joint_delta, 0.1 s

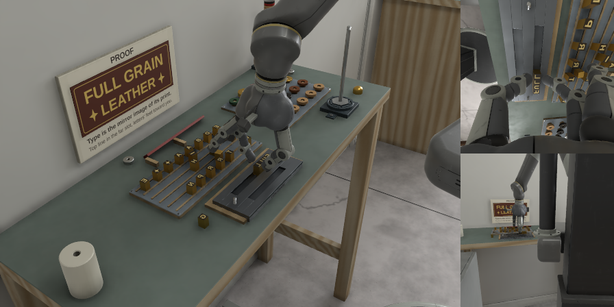R joints -36 23 9 118 -23 39 28, 429 330 54, 12 3 -99, 96 27 12, 18, tips 0 -21 176, 30 101 174, 0 20 177, -30 95 175. Torso joints 803. Base. Camera -170 885 631, 64 -51 -57, -64 -77 -3

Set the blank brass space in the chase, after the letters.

R509490507495501517472501t500499500i500513491m500499500r500515492
